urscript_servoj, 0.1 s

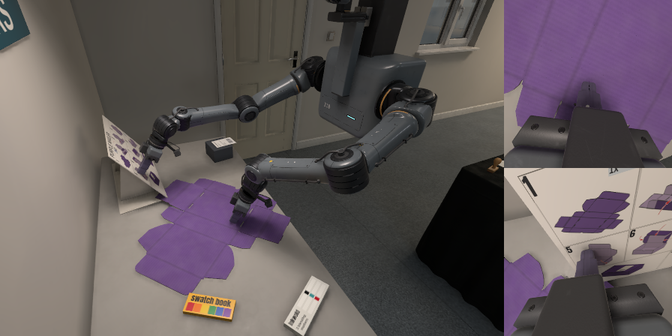R joints 60 10 -17 39 -28 -58 39, 818 -265 156, 57 -3 -82, -6 -100 0, 0. L joints 77 19 -105 86 -49 -22 114, 540 13 20, 32 -22 -92, -59 -81 -1, 0. Torso joints 409. Base. Camera 825 726 760, -38 -75 -55, -90 44 2
servoj([1.0397, 0.1821, -0.3033, 0.6805, -0.4916, -1.0054, 0.6777]) # right
rq_move(255) # right
servoj([1.3352, 0.3323, -1.8357, 1.5006, -0.8522, -0.3882, 1.9907]) # left
rq_move(255) # left
set_torso([0.409])
set_base([0.000, 0.000, 0.0000])

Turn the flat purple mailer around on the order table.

servoj([1.0328, 0.1844, -0.3019, 0.6909, -0.4953, -1.0095, 0.6814]) # right
servoj([1.3230, 0.3283, -1.8402, 1.5048, -0.8534, -0.3890, 1.9963]) # left
rq_move(241) # left
set_base([0.000, 0.000, -0.0002])
